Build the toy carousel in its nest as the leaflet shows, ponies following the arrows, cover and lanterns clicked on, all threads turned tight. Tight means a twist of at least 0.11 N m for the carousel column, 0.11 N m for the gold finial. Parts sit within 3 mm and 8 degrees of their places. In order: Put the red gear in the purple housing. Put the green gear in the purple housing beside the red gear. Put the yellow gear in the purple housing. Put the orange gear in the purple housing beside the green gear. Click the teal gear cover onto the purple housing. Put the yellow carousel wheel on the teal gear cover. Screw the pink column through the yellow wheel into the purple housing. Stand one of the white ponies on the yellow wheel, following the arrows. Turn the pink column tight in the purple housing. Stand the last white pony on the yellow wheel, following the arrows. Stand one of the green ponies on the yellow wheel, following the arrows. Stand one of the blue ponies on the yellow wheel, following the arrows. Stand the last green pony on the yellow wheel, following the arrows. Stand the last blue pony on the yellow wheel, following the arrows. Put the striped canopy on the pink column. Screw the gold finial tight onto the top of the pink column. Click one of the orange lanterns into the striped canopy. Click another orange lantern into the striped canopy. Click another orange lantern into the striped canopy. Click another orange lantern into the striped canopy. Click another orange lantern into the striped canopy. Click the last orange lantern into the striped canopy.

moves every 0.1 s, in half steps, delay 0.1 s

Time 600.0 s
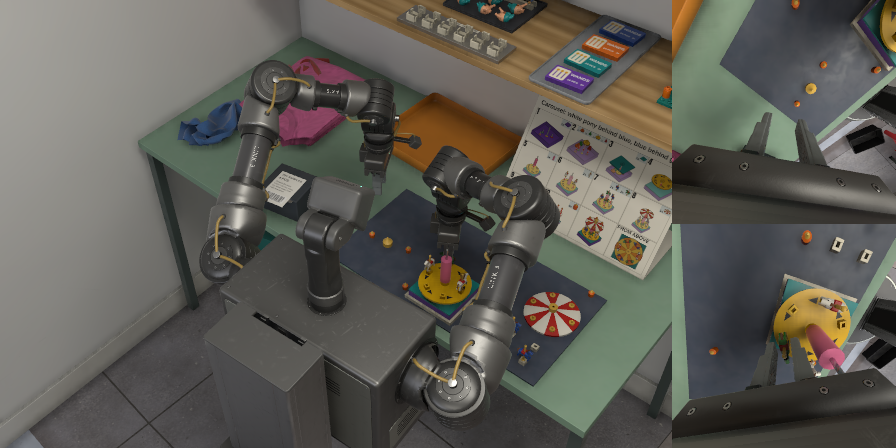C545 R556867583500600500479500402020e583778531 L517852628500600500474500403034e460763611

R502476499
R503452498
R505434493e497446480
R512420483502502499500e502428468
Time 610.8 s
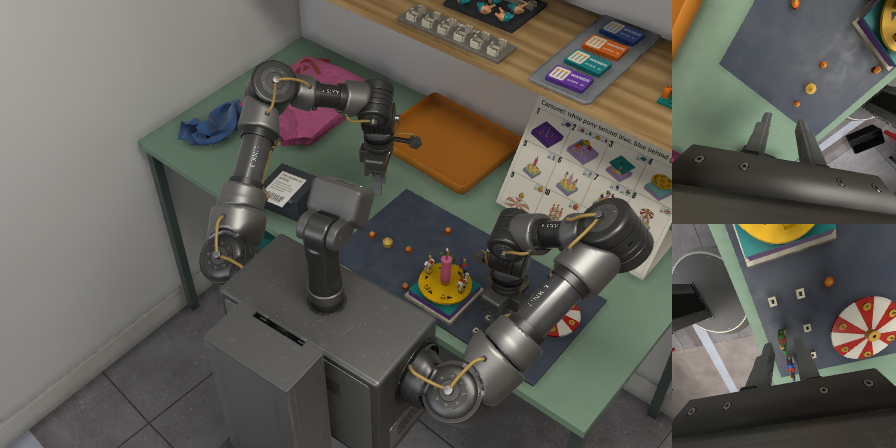C545 R579869533500600500569500572028e614763496 L517852628500600500474500403034e460763611

hold
hold
hold
hold
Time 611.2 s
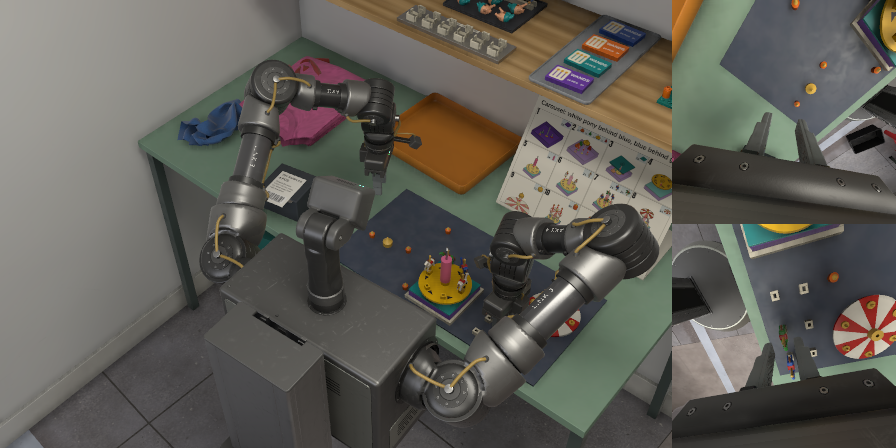C545 R580870531500600500567500574028e615764495 L517852628500600500474500403034e460763611

hold
R500508500
R499518498
R499530498
R500536500
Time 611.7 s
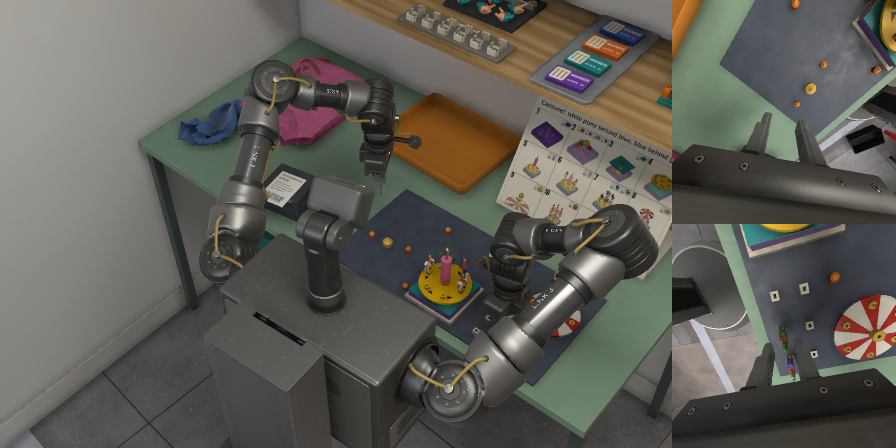C545 R580871531500600500568500574028e615765496 L517852628500600500474500403034e460763611

R500532500
R500522500
R500510500
R500504500
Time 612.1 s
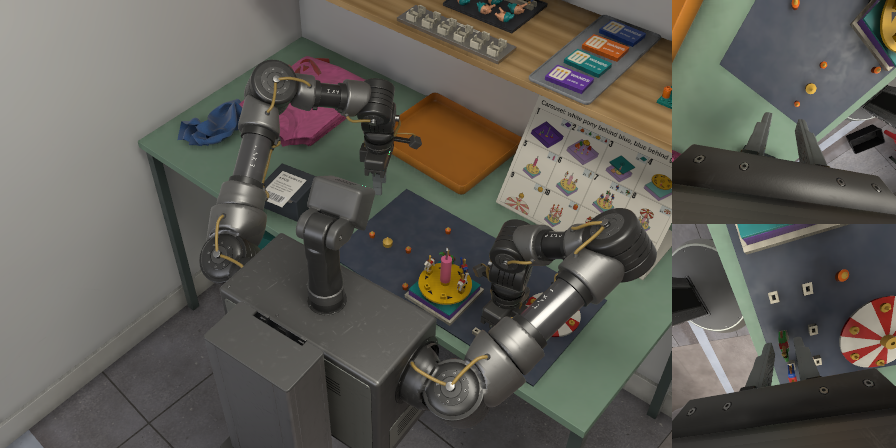C545 R580877531500600500568500574028e616770498 L517852628500600500474500403034e460763611

hold
R499500498500500500479
hold
hold
